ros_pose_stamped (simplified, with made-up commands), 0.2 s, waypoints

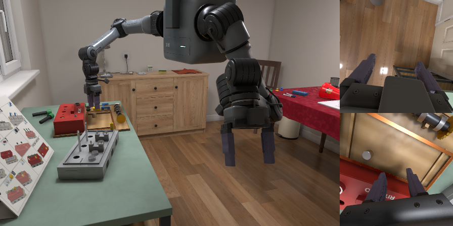R 361 -444 105, 0 0 -100, -39 92 0, 46. L 220 595 227, 16 41 -90, 98 -19 9, 94. Base. Camera 634 980 511, -45 -84 -31, -88 47 1
right_pose: {position: {x: 0.3611, y: -0.4442, z: 0.1053}, orientation: {x: 0.199, y: -0.980, z: -0.002, w: 0.000}}
right_gripper: {position: 0.0456}
left_pose: {position: {x: 0.2204, y: 0.5954, z: 0.2274}, orientation: {x: -0.745, y: -0.627, z: -0.201, w: 0.109}}
left_gripper: {position: 0.0940}
base: {forward: 0.0000, left: 0.0000, turn_left: 0.000}

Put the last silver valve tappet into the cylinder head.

right_pose: {position: {x: 0.3538, y: -0.4953, z: 0.1013}, orientation: {x: 0.156, y: -0.988, z: -0.002, w: 0.000}}
left_pose: {position: {x: 0.2208, y: 0.5952, z: 0.2274}, orientation: {x: -0.745, y: -0.627, z: -0.201, w: 0.109}}
